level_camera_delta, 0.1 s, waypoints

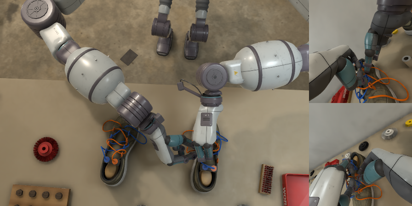R 120 924 96, 90 43 2, -16 38 -91, 0, tips 20 47 153, 26 66 155, 9 55 79. L 156 913 92, 20 85 -49, 22 44 87, 3, tips 24 -41 133, 27 -75 136, 9 -54 92. Base. Camera 1023, -1 96 27, 100 1 0

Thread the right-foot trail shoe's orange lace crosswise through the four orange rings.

R502500500500500500500t502514496i502486494m500500500 L500500500500500499499t500499500i500502500m500500499 B500500500
